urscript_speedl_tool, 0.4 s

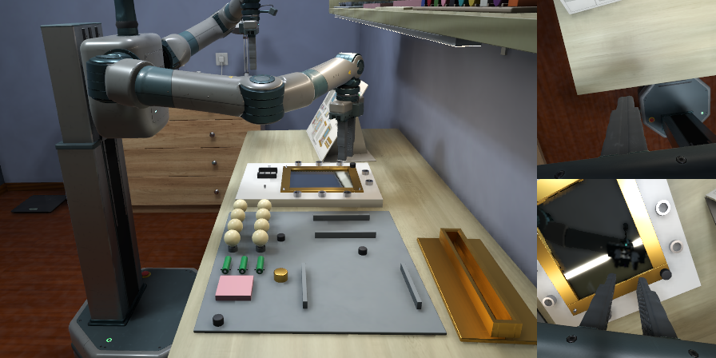R 219 419 1282, 0 100 0, 60 0 80, 32. L -65 210 1751, 0 100 0, -5 0 -100, 0. Base. Camera 512, -1 36 93, 100 3 0

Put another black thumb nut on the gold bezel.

speedl(in_tool([0.008, -0.233, 0.000, 0.00, 0.00, -1.50]), a=5) # right
rq_move(192) # right
speedl(in_tool([0.000, 0.000, 0.000, 0.00, 0.00, 0.00]), a=5) # left
rq_move(255) # left
set_base([0.000, 0.000, 0.000])
